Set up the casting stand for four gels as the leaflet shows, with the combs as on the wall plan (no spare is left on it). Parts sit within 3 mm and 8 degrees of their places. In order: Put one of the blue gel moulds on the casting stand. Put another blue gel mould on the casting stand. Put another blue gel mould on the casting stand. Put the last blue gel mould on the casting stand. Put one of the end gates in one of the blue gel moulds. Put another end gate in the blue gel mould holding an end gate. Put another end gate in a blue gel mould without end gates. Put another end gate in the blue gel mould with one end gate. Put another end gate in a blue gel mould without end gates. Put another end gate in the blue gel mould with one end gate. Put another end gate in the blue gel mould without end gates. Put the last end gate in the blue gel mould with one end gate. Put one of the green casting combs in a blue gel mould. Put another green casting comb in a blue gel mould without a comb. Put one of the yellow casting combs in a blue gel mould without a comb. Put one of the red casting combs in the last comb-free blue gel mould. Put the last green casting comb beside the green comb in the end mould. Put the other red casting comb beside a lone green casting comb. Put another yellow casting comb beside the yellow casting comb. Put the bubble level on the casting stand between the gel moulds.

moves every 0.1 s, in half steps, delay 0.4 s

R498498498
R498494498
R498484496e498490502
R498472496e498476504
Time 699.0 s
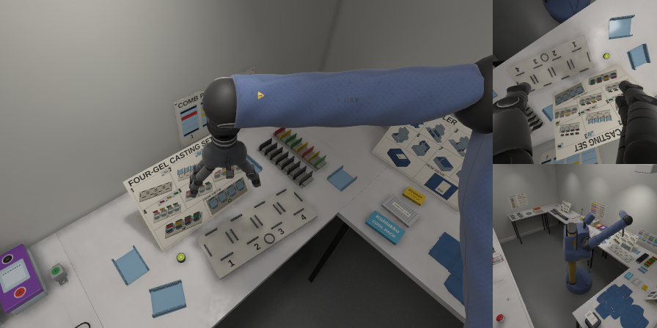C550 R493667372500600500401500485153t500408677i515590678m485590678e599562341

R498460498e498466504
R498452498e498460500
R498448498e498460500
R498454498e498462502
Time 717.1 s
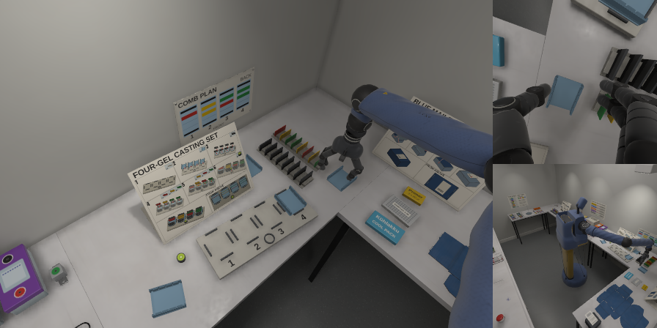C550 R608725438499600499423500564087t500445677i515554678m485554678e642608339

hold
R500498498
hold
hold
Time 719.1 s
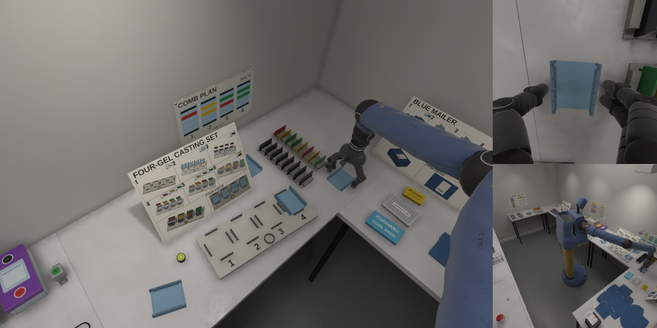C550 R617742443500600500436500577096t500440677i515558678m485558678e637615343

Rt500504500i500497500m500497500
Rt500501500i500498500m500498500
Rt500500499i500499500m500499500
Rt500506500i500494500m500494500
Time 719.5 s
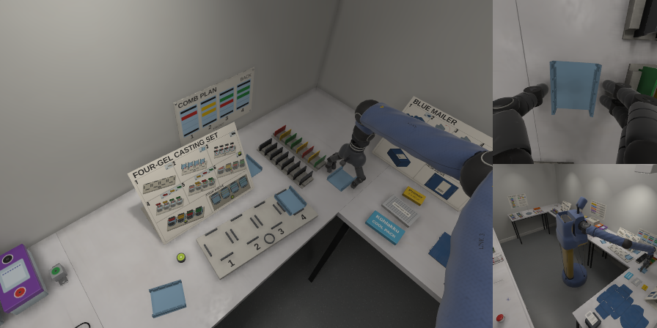C550 R616742443500600500436500577087t500445677i515554678m485554678e637615343

Rt500511499i500491499m500491499
Rt500501500i500499500m500499500
Rt500504500i500497500m500497500
Rt500509500i500493500m500493500
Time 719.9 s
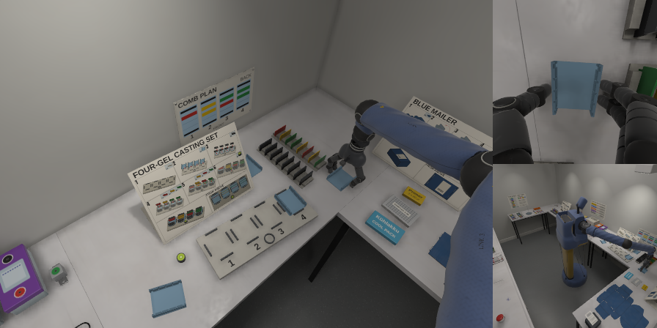C550 R616742443500600500436500577080t500448676i515551678m485551678e637615343

R500492498t500513499i500490499m500490499
R500474498
R496448496500498500500t500513498i500489499m500489499
R487418491500488500500i500490499m500490499
R471402482500474500500e511464491
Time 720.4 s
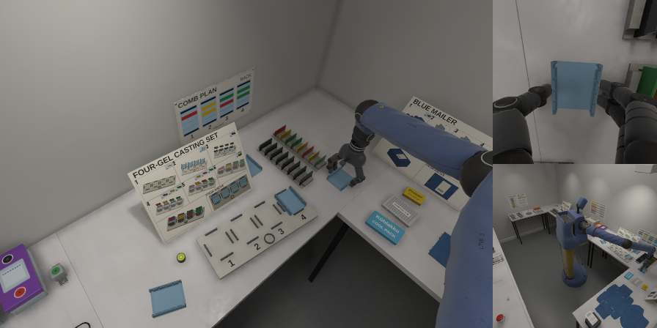C550 R617742443500600500436500577078t500450677i515550678m485550678e637615343

R445418466500462500500e509466491
R418446449500454500500e507474492
R400474440498450500500
R397490438498450500500
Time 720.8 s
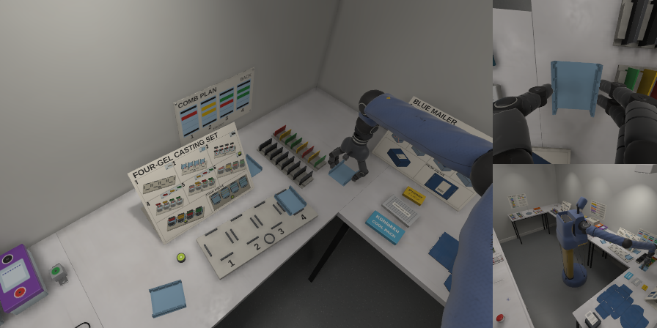C550 R612725441500600501426499567077t500450676i515550678m485549678e641609339

R397498438498450500500
R397496438498450502500e483492513
R395496436498450502500e477488516
R393496435498450502500e475492518
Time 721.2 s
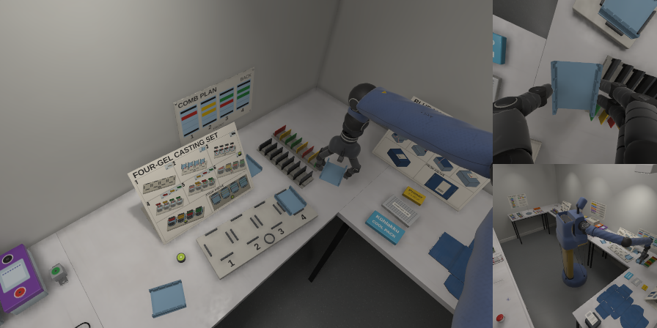C550 R591720428501600501406500535077t500450676i515550678m485549678e644605337

R395498436498450502500e472496520
R397498438498450502500e466494523
R397498438498450502500e462492525
R397498438498450502500e458492527
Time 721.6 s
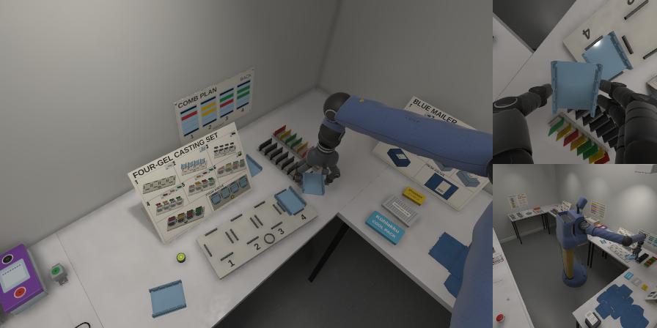C550 R570720416501600501400501502077t500450676i515550678m485549678e640603339

R398504440500452500500e449492530
R408516445500458500500
R439534461498474502500
R470550480498488502500
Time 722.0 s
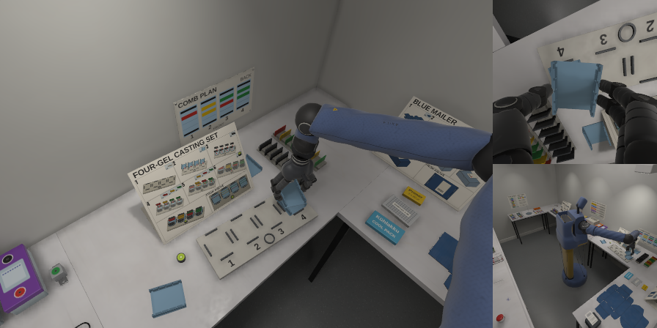C550 R547720403500600500407500463077t500450676i515550678m485549678e632600345

R491546489
R496530496
R500512498
hold
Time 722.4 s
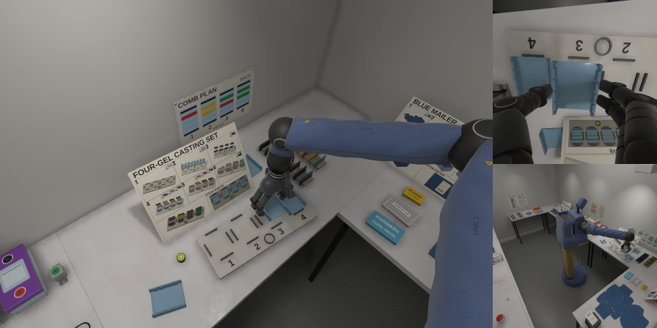C550 R533728395501600500417501444077t500450676i515550678m485549678e623602350

hold
R500504496
R502510496
R502512498e494506504
